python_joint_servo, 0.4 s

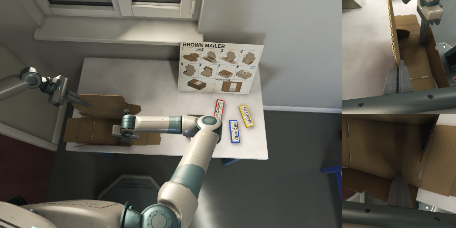R joints 59 28 -96 114 60 -66 88, 419 2 830, -7 30 -95, 1 -95 -30, 0. L joints 73 52 -89 104 107 -57 -46, 557 162 991, -8 -59 -81, -99 -1 11, 2. Torso joints 828. Base. Camera 177 -262 1969, 33 1 -94, 4 -100 0
right.servo_j([1.025, 0.481, -1.682, 1.986, 1.048, -1.144, 1.532])
right.gripper.move(0.000)
left.servo_j([1.282, 0.907, -1.552, 1.808, 1.869, -1.000, -0.807])
left.gripper.move(0.002)
torso.move(0.828)
base.move(0.000, 0.000, 0.000)

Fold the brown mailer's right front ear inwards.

right.servo_j([1.023, 0.482, -1.681, 1.989, 1.047, -1.144, 1.535])
left.servo_j([1.272, 0.906, -1.557, 1.804, 1.860, -0.990, -0.810])
left.gripper.move(0.000)
